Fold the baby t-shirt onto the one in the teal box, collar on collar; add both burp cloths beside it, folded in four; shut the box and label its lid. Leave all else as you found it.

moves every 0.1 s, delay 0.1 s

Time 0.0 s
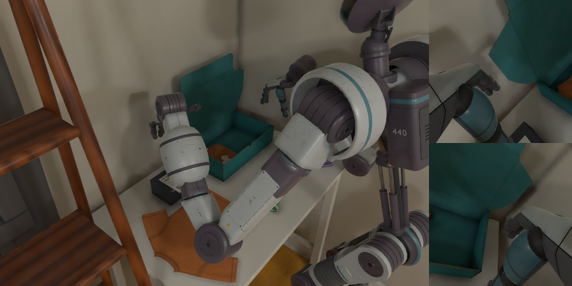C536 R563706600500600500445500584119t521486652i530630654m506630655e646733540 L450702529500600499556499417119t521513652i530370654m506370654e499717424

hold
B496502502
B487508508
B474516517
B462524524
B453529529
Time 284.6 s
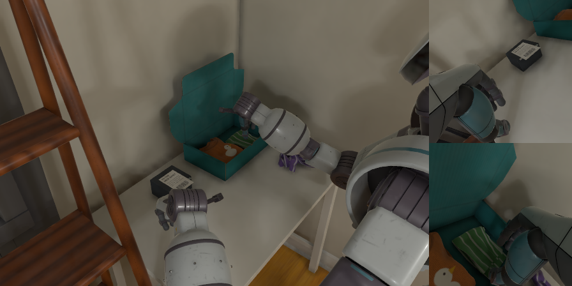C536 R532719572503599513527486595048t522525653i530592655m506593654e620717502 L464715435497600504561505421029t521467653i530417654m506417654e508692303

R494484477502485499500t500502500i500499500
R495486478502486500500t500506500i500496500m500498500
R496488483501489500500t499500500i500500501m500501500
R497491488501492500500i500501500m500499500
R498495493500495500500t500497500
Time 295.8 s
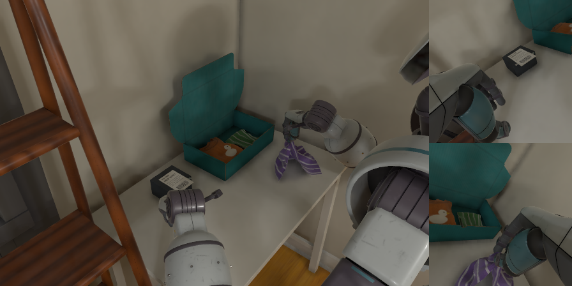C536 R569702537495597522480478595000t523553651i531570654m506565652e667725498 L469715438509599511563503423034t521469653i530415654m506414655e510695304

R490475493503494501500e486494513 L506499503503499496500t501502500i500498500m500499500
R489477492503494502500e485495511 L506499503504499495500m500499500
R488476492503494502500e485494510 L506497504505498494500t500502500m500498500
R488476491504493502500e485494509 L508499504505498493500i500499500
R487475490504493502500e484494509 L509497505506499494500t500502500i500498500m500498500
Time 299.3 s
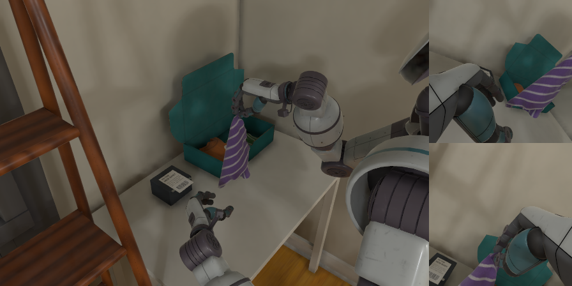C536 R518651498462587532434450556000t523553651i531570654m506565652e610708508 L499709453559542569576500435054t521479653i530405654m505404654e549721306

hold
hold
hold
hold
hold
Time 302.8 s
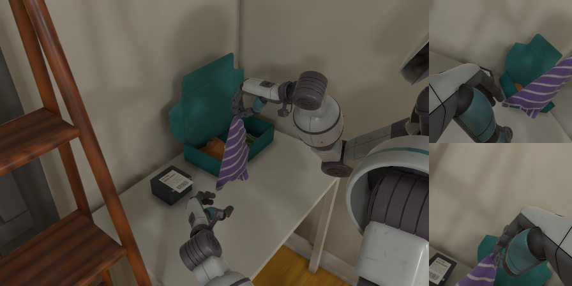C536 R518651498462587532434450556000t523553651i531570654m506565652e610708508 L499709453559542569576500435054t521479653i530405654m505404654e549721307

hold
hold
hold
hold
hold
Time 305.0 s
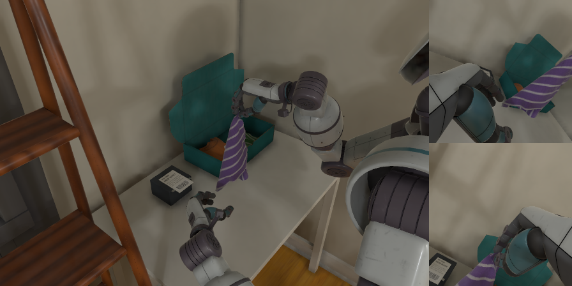C536 R518651498462587532434450556000t523553651i531570654m506565652e610708508 L499709453559542569576500435054t521479653i530405654m505404654e549721307

R502499500500493500500
R502499500500491500500
R501499501500490500500
R501499501500489500500
R501499500499489500500
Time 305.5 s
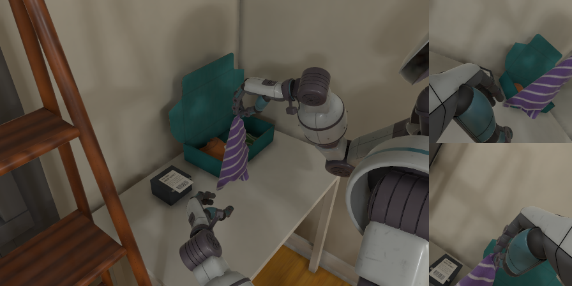C536 R518650498458587526426450545000t523553651i531570654m506565652e615709510 L499709453559542569576500435054t521479653i530405654m505404654e549721306

R502500500500490500500
R502500500500490500500
R501499500500490500500e515499508
R501499501500489500500
R501499501500489500500
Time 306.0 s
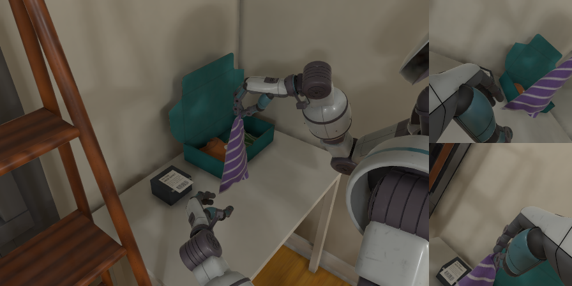C536 R519650497454587518419450530000t522553651i531570654m506565652e621709513 L499708453558542569576500435054t521479653i530405654m505404654e549721306

R501500501499490500500
R501499500499490501500
R501500500500490501500
R501500500500489500500
R501499501500489500500
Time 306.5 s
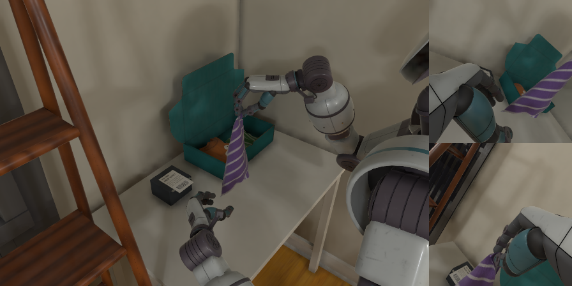C536 R519650497451587507414450513000t522553651i531570654m506565652e629708517 L499709453559542569576500435054t521479653i530405654m505404654e549721307

R501499501500490500500
R501499501499490500500
R501499500499489500500
R501499500500489500500
R500500501500490500500
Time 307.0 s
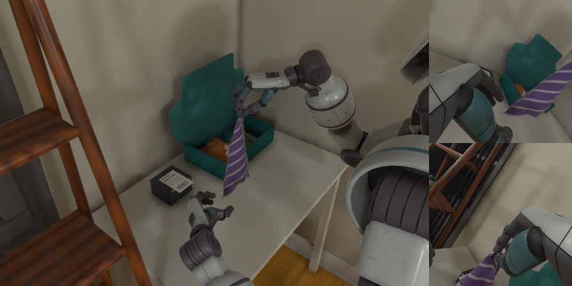C536 R520649497450587499413450498000t522553651i531570654m506565652e633707520 L499709453559542569576500435054t521479653i530405654m505404654e549721307

R500500500500490500500
R501500500500490500500
R501499501500490500500e501498504
R501499501499489500500
R500500500499489500500
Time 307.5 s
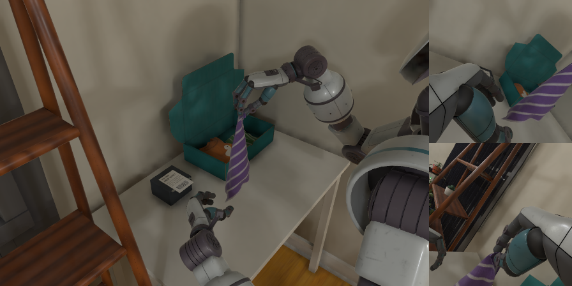C536 R520649497451587490415450482000t522553651i531570654m506565652e635705522 L499709453559542569576500435054t521479653i530405654m505404654e549721307

R500499500500490500500
R500499500500490500500
R501499500500490500500
R501499501500489500500
R500500501500490500500
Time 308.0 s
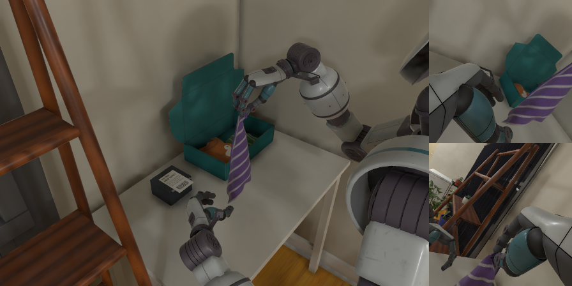C536 R521648496454586479421450464000t522553651i531570654m506565652e634703525 L499709453558542569576500435054t521479653i530405654m505404654e549721306

R500500500500492499500
R500500500500494499500
hold
R500500500499499500500
hold
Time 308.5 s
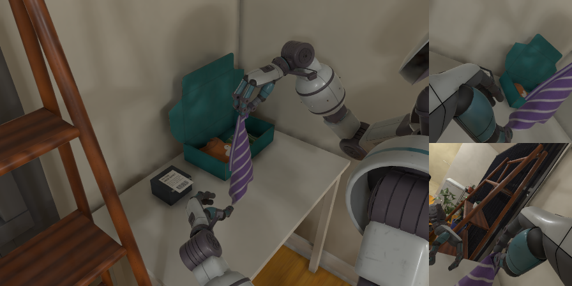C536 R521648496457587475425450457000t522553651i531570654m506565652e633701526 L499709453559542569576500435054t521479653i530405654m505404654e549721306

hold
hold
hold
hold
hold
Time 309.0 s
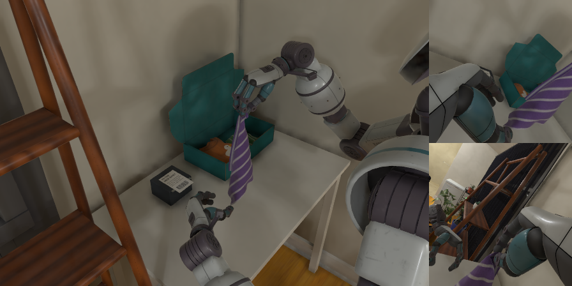C536 R521648496457586475425450458000t522553651i531570654m506565652e633702526 L499709453559542569576500435054t521479653i530405654m505404654e549721307

hold
hold
hold
hold
hold
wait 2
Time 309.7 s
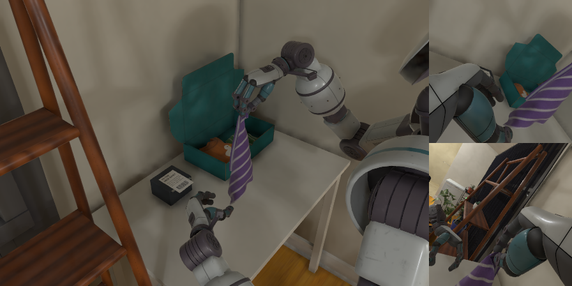C536 R521648496457586475425450458000t522553651i531570654m506565652e633702526 L499709453559542569576500435054t521479653i530405654m505404654e549721307

hold
hold
hold
hold
L501500502
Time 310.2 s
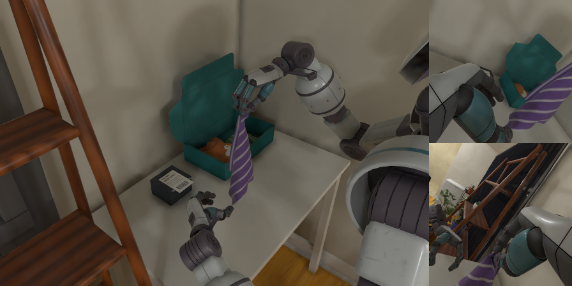C536 R521648496457586475425450458000t522553651i531570654m506565652e633702526 L499709453559542569576500435054t521479653i530405654m505404654e549721306

L502500508501501499500m500501500
L503501516502503498500t500498500i500501500m500502500
L504501526503504497500t500497500m500501500
L505502532503505496500t501491500i500505500m500502500
L505501533504506496500t500498500i500502500m500503500e490511533
